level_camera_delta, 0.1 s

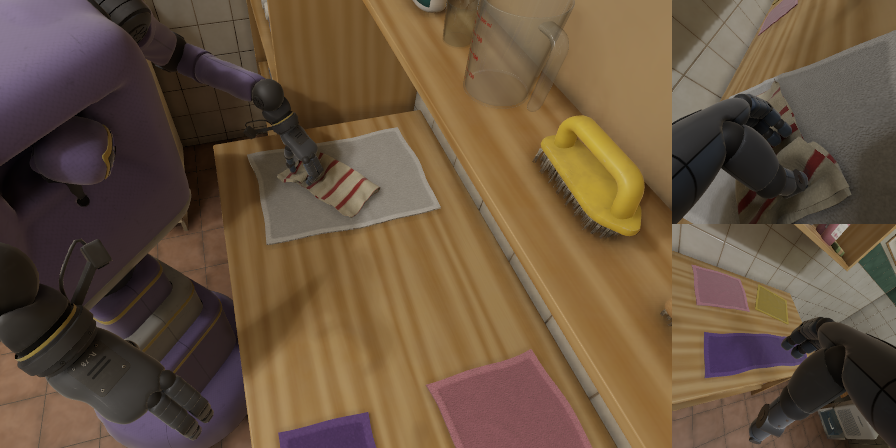R -188 485 140, 0 100 0, 86 0 -51, 83, tips 17 -11 104, 26 92 107, 7 92 107. L -85 789 759, 0 100 0, -80 0 60, 44, tips 17 -10 106, 26 -70 106, 7 -70 106. Camera 821, 0 80 61, 100 0 0

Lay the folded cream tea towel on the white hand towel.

R500500500 L500508500500500500500t500500500i500500500m500500500
